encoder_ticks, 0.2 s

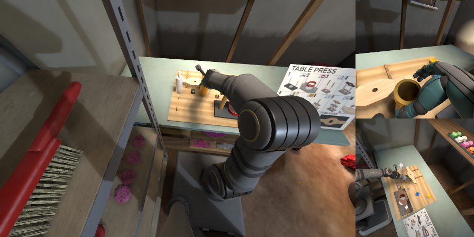R joints -17 7 -4 116 -61 23 127, 551 68 918, 43 35 -83, 62 -78 0, 72, tips 12 -3 104, 18 81 105, 4 82 105. Torso joints 436. Base. Camera 7 167 1393, 51 6 -86, 12 -99 0
1855,2133,2004,3372,1352,2313,3497,72,12,-3,104,18,81,105,4,82,105,436,0,0,2048

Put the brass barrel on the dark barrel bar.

1852,2149,2001,3363,1335,2308,3517,72,13,-3,104,18,81,105,4,82,105,436,0,0,2048
